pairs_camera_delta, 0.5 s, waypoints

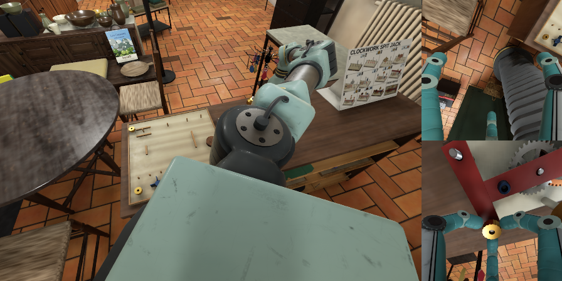R 312 -201 873, 0 60 80, -85 -42 31, 28, tips 0 -23 132, 19 11 131, -18 12 131. L -459 153 239, 0 60 80, 32 -76 57, 142, tips 0 82 147, 71 -41 147, -71 -41 147. Base. Head -71 53. Camera 659, 0 -60 -80

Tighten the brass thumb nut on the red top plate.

R: position x=+0 y=+0 z=+0 rotation rx=+0.1 ry=-37.0 rz=-50.0 grip=+3 thumb thumb_x=+0 thumb_y=-1 thumb_z=+1 index index_x=+1 index_y=+1 index_z=+1 middle middle_x=-2 middle_y=+0 middle_z=+1 | L: position x=+0 y=+0 z=+0 rotation rx=+0.1 ry=+0.0 rz=+0.0 | base forward=+0 left=+0 turn_left=+0.0
